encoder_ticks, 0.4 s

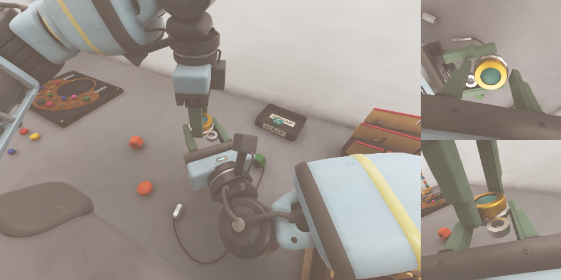R joints 141 0 -118 120 -12 -72 -57, 458 180 905, 66 75 0, 75 -66 1, 50. L joints 136 43 -76 114 106 -105 -173, 455 180 929, 1 -1 -100, 92 38 0, 57. Torso joints 255. Base. Head 28 47. Camera 230 37 1154, 60 32 -73, 47 -88 0
3655,2045,709,3419,1910,1234,1398,50,3601,2534,1184,3348,3251,849,81,57,255,0,0,2048,2365,2582

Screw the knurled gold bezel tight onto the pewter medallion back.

3654,2045,709,3419,1909,1234,1398,34,3606,2532,1181,3345,3254,850,173,57,255,0,0,2048,2365,2581
